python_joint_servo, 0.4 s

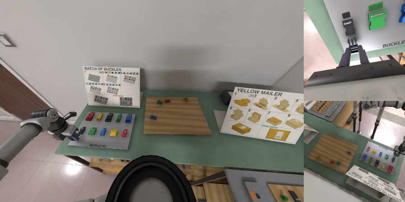R joints -106 98 104 98 84 76 15, 507 449 42, -1 0 -100, -9 -100 0, 25. Torso joints 634. Base. Camera 250 -2 626, 69 -1 -73, -2 -100 0
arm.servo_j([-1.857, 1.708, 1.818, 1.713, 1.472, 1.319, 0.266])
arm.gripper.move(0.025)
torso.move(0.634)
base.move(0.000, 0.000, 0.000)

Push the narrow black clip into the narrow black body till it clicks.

arm.servo_j([-1.845, 1.694, 1.837, 1.702, 1.489, 1.311, 0.282])
arm.gripper.move(0.000)
